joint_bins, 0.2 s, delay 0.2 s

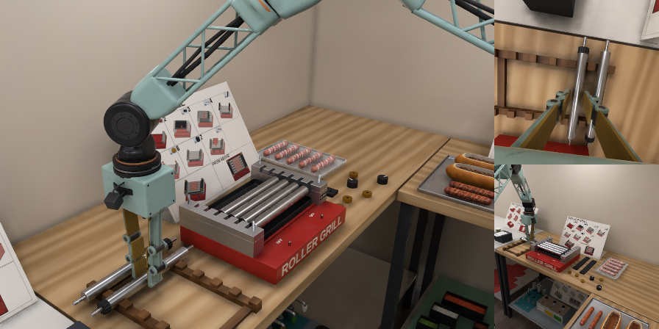R joints -30 60 72 0 47 -61, 865 481 46, 0 0 -100, 100 2 0, 34. Torso joints 178. Base. Camera 195 1043 688, 54 -73 -42, -80 -60 1

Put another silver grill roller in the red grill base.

128 128 128 128 128 128 0 128 128 128 128
